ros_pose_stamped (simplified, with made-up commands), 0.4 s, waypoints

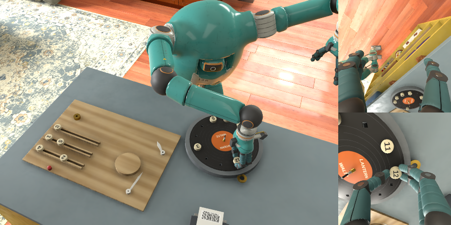R 609 -74 58, 1 0 -100, 100 6 1, 18, tips 0 -18 145, 12 17 147, -12 18 147. L 370 382 186, 0 0 -100, 100 -2 0, 126, tips 0 75 145, 12 -74 147, -12 -74 146. Base. Camera 1119 -456 986, -64 16 -75, 24 97 0
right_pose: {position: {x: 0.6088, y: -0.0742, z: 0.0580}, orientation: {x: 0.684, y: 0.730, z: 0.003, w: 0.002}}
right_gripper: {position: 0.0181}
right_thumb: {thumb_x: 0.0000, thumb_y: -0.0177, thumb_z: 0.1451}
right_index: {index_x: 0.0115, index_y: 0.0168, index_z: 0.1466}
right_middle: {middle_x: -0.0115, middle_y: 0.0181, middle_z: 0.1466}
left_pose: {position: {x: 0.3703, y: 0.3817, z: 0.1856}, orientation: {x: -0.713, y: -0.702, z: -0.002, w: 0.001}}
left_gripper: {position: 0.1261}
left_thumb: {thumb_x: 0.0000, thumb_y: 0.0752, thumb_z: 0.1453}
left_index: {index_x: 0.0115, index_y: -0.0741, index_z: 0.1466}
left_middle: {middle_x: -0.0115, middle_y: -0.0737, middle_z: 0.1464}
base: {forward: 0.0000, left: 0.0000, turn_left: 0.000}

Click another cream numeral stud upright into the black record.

right_pose: {position: {x: 0.6088, y: -0.0742, z: 0.0440}, orientation: {x: 0.684, y: 0.729, z: -0.001, w: 0.000}}
right_gripper: {position: 0.0038}
right_thumb: {thumb_x: 0.0000, thumb_y: -0.0096, thumb_z: 0.1423}
right_index: {index_x: 0.0115, index_y: 0.0123, index_z: 0.1453}
right_middle: {middle_x: -0.0115, middle_y: 0.0110, middle_z: 0.1445}
left_pose: {position: {x: 0.3704, y: 0.3814, z: 0.1852}, orientation: {x: -0.713, y: -0.701, z: 0.002, w: -0.002}}
left_index: {index_x: 0.0115, index_y: -0.0733, index_z: 0.1462}
left_middle: {middle_x: -0.0115, middle_y: -0.0737, middle_z: 0.1463}
base: {forward: 0.0000, left: -0.0001, turn_left: 0.000}
